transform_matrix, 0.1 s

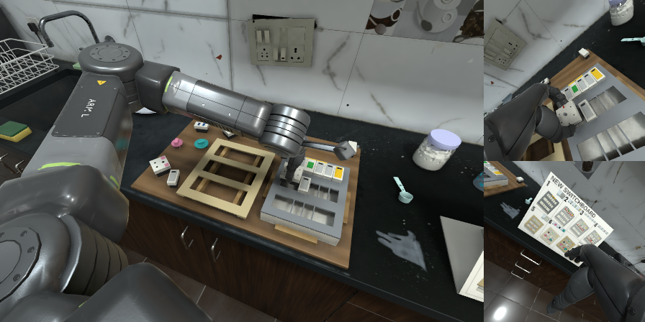R 308 -465 225, 0 0 -100, 97 24 0, 96, tips 15 -12 123, 21 106 124, 4 106 125, -13 107 122, -28 104 102. L 454 198 101, 0 0 -100, -97 -26 0, 42, tips 15 -18 124, 23 -75 125, 6 -76 125, -10 -43 56, -22 -41 51. Base. Head 38 44. Camera 70 49 540, 54 44 -72, 61 -79 -2
right matrix: -0.241 0.971 0.001 0.308 0.971 0.241 0.002 -0.465 0.002 0.002 -1.000 0.225; gripper: 0.096; thumb: 0.015 -0.012 0.123; index: 0.021 0.106 0.124; middle: 0.004 0.106 0.125; ring: -0.013 0.107 0.122; little: -0.028 0.104 0.102
left matrix: 0.261 -0.965 -0.003 0.454 -0.965 -0.261 0.001 0.198 -0.002 0.003 -1.000 0.101; gripper: 0.042; thumb: 0.015 -0.018 0.124; index: 0.023 -0.075 0.125; middle: 0.006 -0.076 0.125; ring: -0.010 -0.043 0.056; little: -0.022 -0.041 0.051
base: 0.000 0.000 0.000
head: 0.662 0.775

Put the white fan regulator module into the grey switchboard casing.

right matrix: -0.241 0.971 0.001 0.307 0.971 0.241 0.002 -0.465 0.002 0.002 -1.000 0.225
left matrix: 0.259 -0.966 -0.005 0.453 -0.966 -0.259 0.001 0.199 -0.002 0.005 -1.000 0.097; gripper: 0.027; thumb: 0.018 -0.051 0.115; index: 0.022 -0.059 0.122; middle: 0.005 -0.060 0.120; little: -0.021 -0.041 0.051
head: 0.661 0.775
